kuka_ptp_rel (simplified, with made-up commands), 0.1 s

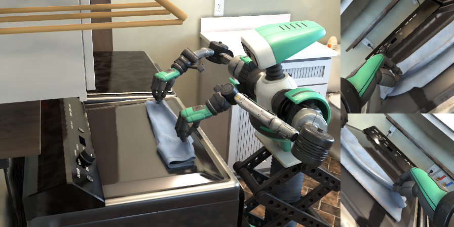R joints 128 85 -97 137 -109 50 -140, 490 -189 1019, 34 16 -93, 86 36 37, 0, tips 15 43 125, 20 55 127, 2 49 125, -13 47 121, -27 48 109. L joints 123 66 -90 137 62 -72 67, 487 135 1015, 28 -5 -96, -95 17 -28, 0, tips 16 -38 124, 22 -50 126, 8 -49 125, -12 -47 122, -27 -49 109. Torso joints 165. Base. Camera 892 1421 1734, -24 -87 -43, -96 26 1

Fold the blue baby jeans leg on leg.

R: PTP_REL {A1 -0.40, A2 0.35, A3 -0.17, A4 0.48, A5 -0.67, A6 -0.26, A7 0.31}
L: PTP_REL {A1 -0.29, A2 0.10, A3 -0.13, A4 0.09, A5 -0.08, A6 0.21, A7 -0.14}
